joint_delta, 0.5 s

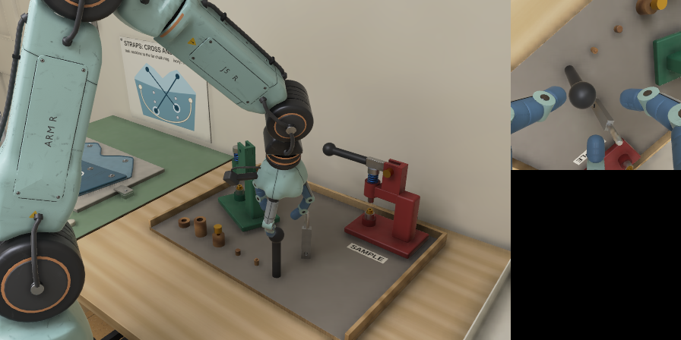R joints 28 4 121 32 45 -67, 375 -119 153, 21 23 -95, 93 25 27, 55, tips 0 -39 147, 29 17 147, -29 17 147. Torso joints 207. Base. Camera -285 -564 653, 71 54 -45, 59 -81 -3

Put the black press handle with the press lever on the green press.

R500500500500500500460t500515498i488493496m512493496 B500500500
